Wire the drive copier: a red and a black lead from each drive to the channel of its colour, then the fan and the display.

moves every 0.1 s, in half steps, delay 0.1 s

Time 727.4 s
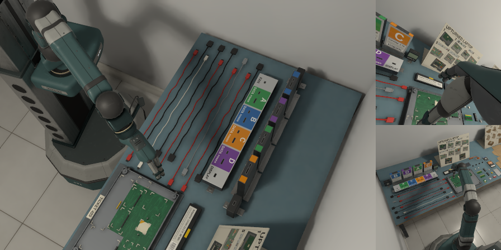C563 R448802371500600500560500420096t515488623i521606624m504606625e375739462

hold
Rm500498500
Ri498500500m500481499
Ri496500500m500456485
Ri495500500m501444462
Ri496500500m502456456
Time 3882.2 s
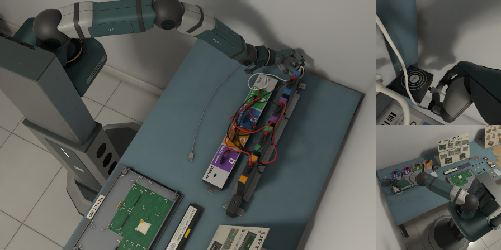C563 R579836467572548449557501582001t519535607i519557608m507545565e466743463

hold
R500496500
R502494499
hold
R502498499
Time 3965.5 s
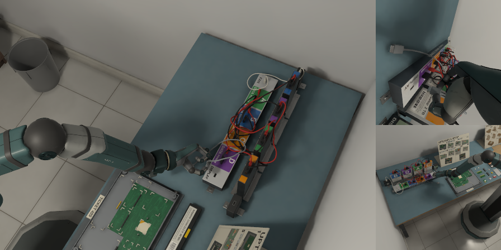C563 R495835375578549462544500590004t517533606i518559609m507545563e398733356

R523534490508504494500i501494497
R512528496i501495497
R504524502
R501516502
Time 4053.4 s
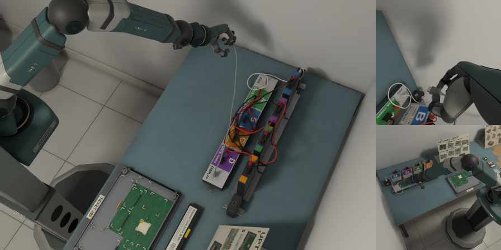C563 R515795467558577473544497590004t518533606i519559608m506545563e412697426

R498492511473476488500
R498492511475476486500
R498492511476478488500
R500494507484486492500
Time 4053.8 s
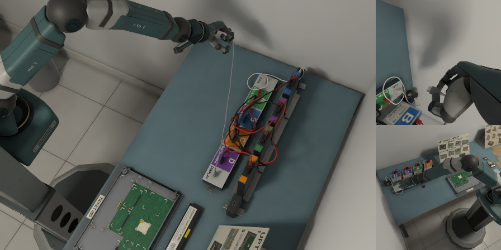C563 R515793469570565471528512595004t518533606i519559608m506545563e412696427

hold
hold
hold
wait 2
B496500500
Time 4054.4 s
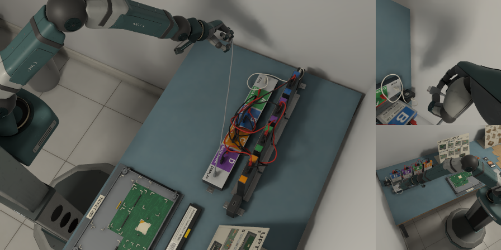C563 R515793469572564471526514596004t518533606i519559608m506545563e412696427

B488500500
R499500498500500500500 B478500500
B469500501
B460500501
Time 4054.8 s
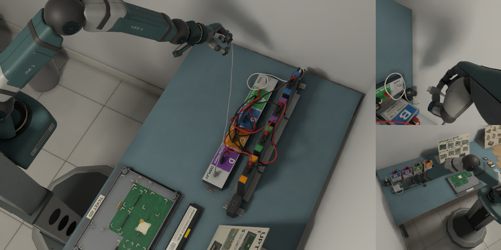C563 R513793463571564471526514595004t518533606i519559608m506545563e408696420

R499498498 B453500501
B446500501
B440500501
B435500501
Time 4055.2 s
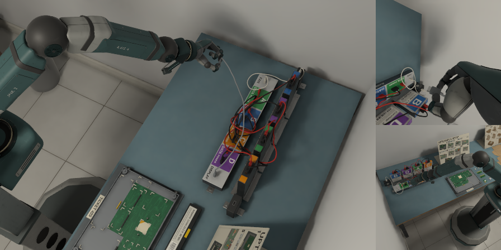C563 R503793445571564471526514595004t518533606i519559608m506545563e397696400

B432500500
B430500500
B430500500
B430500500
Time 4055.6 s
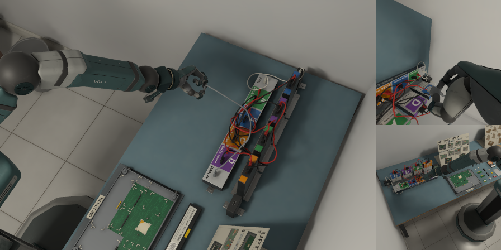C563 R490793419571564471526514596004t518533606i519559608m506545563e384696374

B431500500
B434500500
B439500500
B445500500
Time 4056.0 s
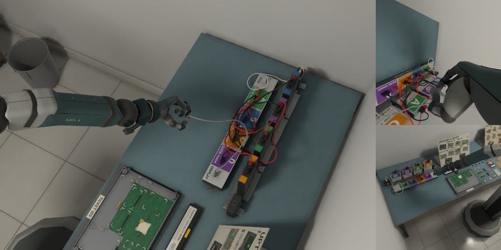C563 R476793393572564471526514596004t518533606i519559608m506545563e371696349

B451500500
B459500500
B467500500
B476500500
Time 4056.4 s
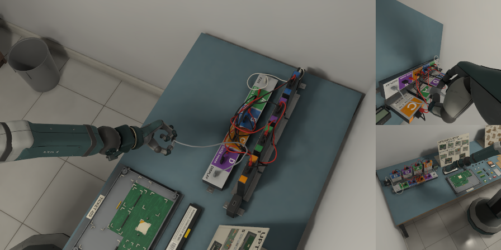C563 R467793375572564471526513596004t518533606i519559608m506545563e363696332

B485500500
hold
hold
hold
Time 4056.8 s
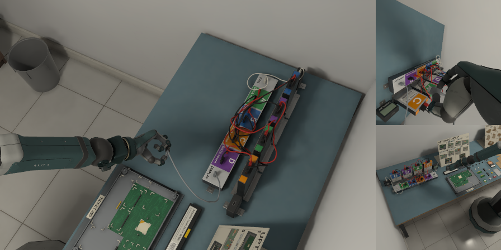C563 R464793371572564472526514596004t518533606i519559608m506545563e361696329

R500500500
hold
hold
hold
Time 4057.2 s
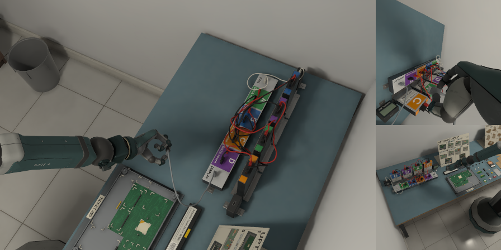C563 R465793371572564471526514596004t518533606i519559608m506545563e361696329

hold
hold
R500504500
R500516500e500516500
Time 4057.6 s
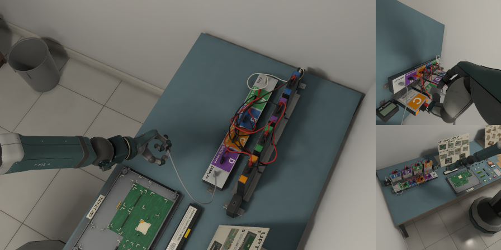C563 R465793371572564471526514596004t518533606i519559608m506545563e361697329

R500532500e500534500
R500546500e500546500
R500554500e503550500
R500554500e504548502
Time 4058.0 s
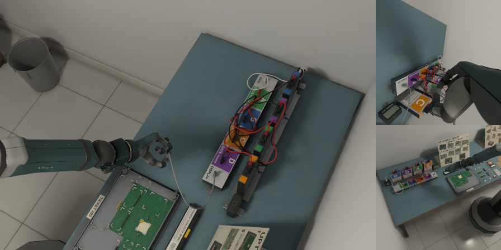C563 R465801371571564471526514596004t518533606i519559608m506545563e361705329

R500542500e500540500
R500536500e499538498
R500534500e497538500
R500526500e496532498
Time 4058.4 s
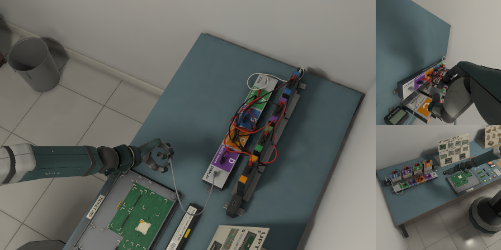C563 R465811371571564471526514596004t518533606i519559608m506545563e361714329

hold
hold
hold
hold
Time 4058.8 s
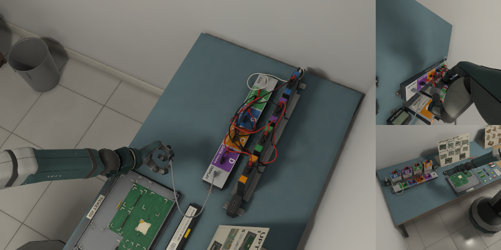C563 R465812371572564471526514596004t518533606i519559608m506545563e361716329

hold
hold
hold
hold
R494500515500498500500
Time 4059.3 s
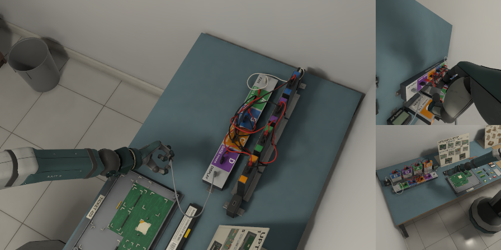C563 R465813371572564471526514596004t518533606i519559608m506545563e361716329

R486500531500494500500t501504499i500495498
R477500550500492500500
R471498562501490502500
R462498573501488502500
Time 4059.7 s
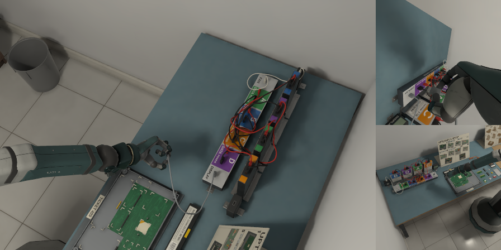C563 R461813379573564475522513597004t519533607i518559608m506545563e359716333

R455498584503486500500
R450498590503484500500
R447498589501484502500
R443498587501484502500
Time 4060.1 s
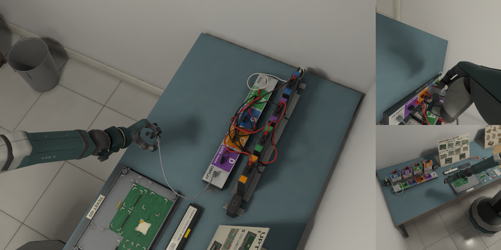C563 R452812396574564483512513598004t519533607i518559609m506545563e355716339

R445498581503486500500
R464498552502490499500
R487500520500496500500
hold
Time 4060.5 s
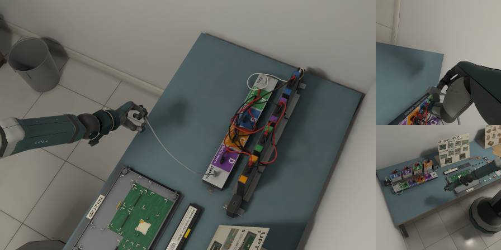C563 R443812410576564489504512599004t519533607i518559609m506545563e352716343

R498500501
hold
hold
hold
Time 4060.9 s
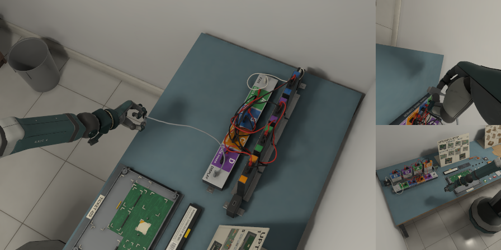C563 R443812410575565489504512599004t519533607i518559609m506545563e352716344

R498500501
hold
hold
hold
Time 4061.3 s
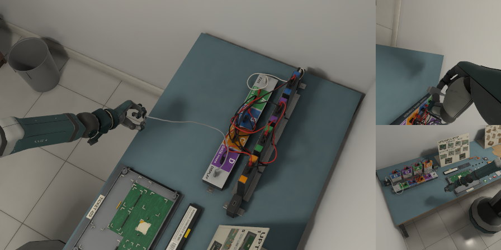C563 R443812410575565489504512599004t519533607i518559609m506545563e352716344

hold
hold
B500500498
B502500487
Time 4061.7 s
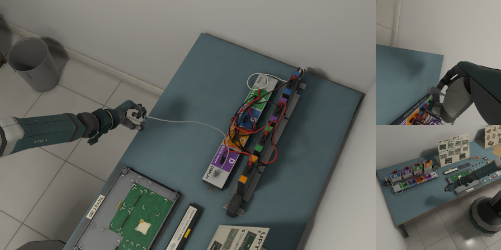C563 R443812410575565489504512599004t519533607i518559609m506545563e352716344

B504500469
R503500498 B507500451
R505500496 B508500440
B509499435
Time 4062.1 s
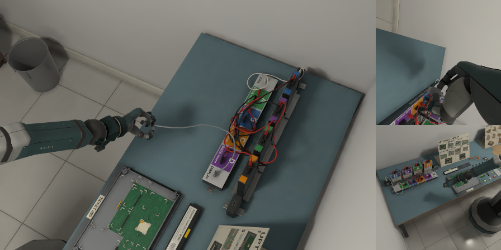C563 R456812395574565482514512598004t519533607i518559609m506545563e360716337

R500500500 B509499435
B508500442
B506500454
B504500469
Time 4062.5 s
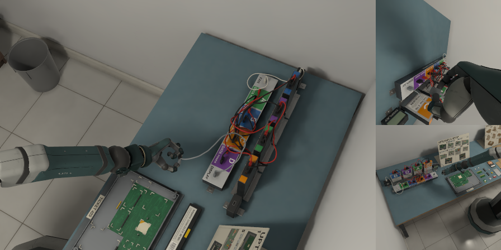C563 R475812366569565468531512594004t519533607i518559609m506545563e370716328

R497498500
R498500503
hold
hold
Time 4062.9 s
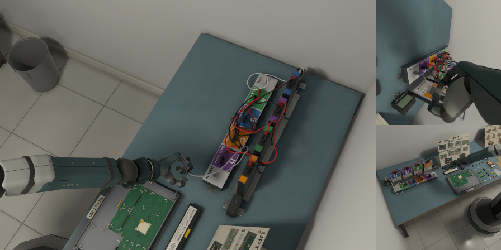C563 R478812360568565466535512593004t519533607i518559609m506545563e371716326

hold
hold
hold
hold
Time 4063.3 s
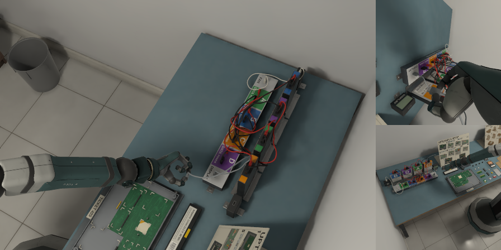C563 R478812361568565466535512593004t519533607i518559609m506545563e371716326

hold
R532512493504502488500
R565522484505504475500
R579532477507506473500t500505497
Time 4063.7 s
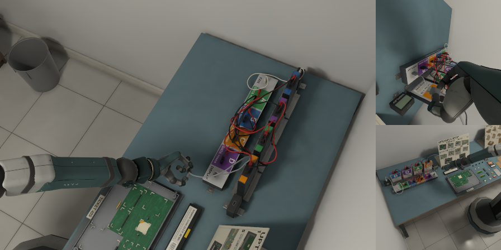C563 R483813360571561466536509593004t519533607i518559609m506545563e374721326

R578530472506506475500t500506497i501494497
R569528470503506482500t500507497m500500499
R564526471501506491500t500507496i502492496
R555524473501506496500t500508496
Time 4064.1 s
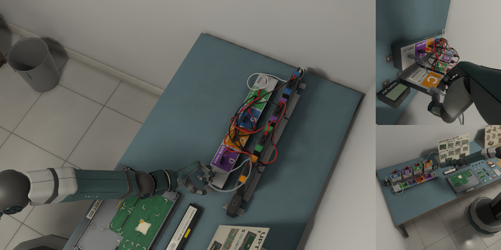C563 R499819354578552465541500591004t519533606i518559609m506545563e382736324

R543520476500504497500t500509495i502491495
R532516478499504497500t500508497i501492496
R523512484t500505498i500494497
R513508492500502500500t500504499i500495498
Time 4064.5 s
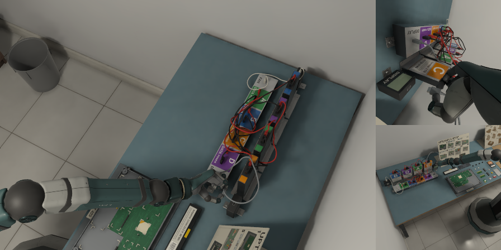C563 R508823349578550462544499590004t518533606i519559609m506545563e385745323

Rt500504498
Rm500500501
hold
hold
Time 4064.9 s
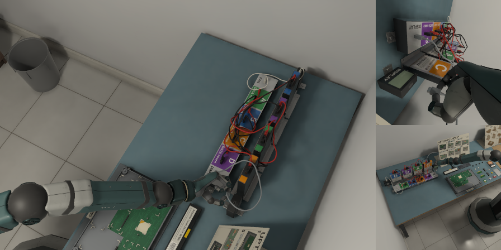C563 R509824348578550462544499590004t518533606i518559609m506545563e385746322

hold
hold
hold
R515516496503502502500
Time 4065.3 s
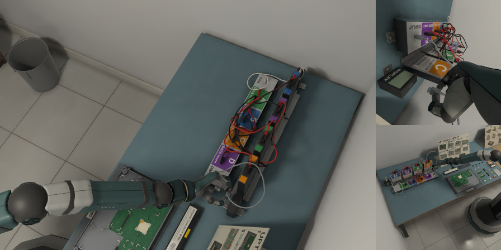C563 R509824348578550462544499590004t518533606i518559609m506545563e385746322

R528532491505506506500
R530536489505506506500i501495497
R520528492505504503500
R508514496
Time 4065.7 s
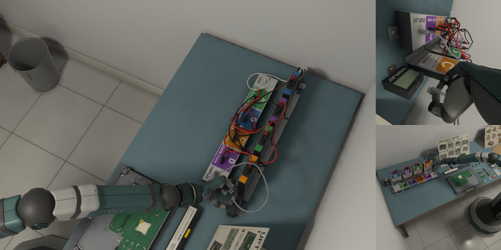C563 R514830346574555461548498588004t518533606i518559609m506545564e387757321

R503504499
R502500501500500500500
R500500500
R500502500
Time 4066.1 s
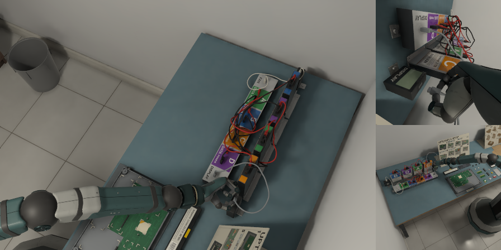C563 R514831346574555461548498588004t518533606i518560608m506545564e388759321

R500514503
R501526506
R502522504
R502508501500500500500
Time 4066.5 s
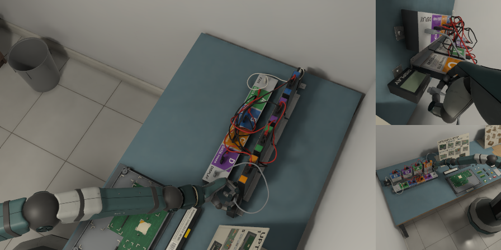C563 R514835347574555461548498588004t518533606i518559608m506545564e388762322

Rt501505498i501494497
hold
Rt501507497i502493496m500500499
R502498497t500508496i501492496
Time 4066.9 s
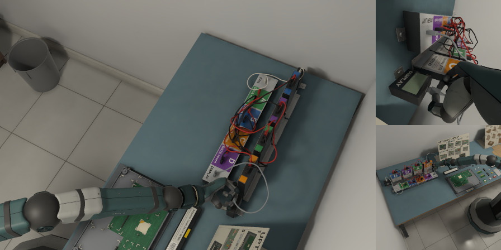C563 R514835347574555461548498588004t519533606i518559608m506545563e388763322

Rt500509496
Ri501491495
Ri502491495
hold
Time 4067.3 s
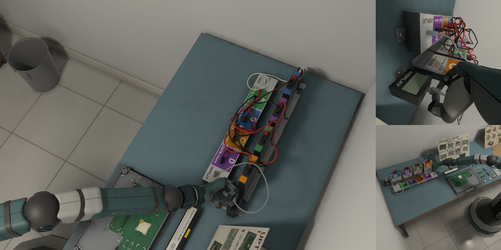C563 R514835347574555461548498588004t518533606i518559609m506545563e388763322

R503496495499500502500
R503496495496500502500
R505498493
R505500493497500500500
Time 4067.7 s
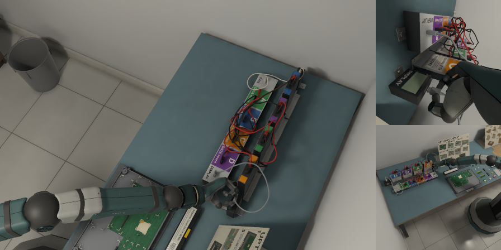C563 R514835347574555461547500588004t518533606i519559609m506545563e388763322

hold
R503502495499500502500
R503504495
hold
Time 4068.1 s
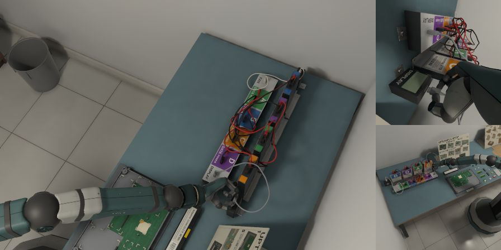C563 R514835347574555461547501588004t518533606i519559609m506545563e388763322

R505504493
hold
R505502493
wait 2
R505498493
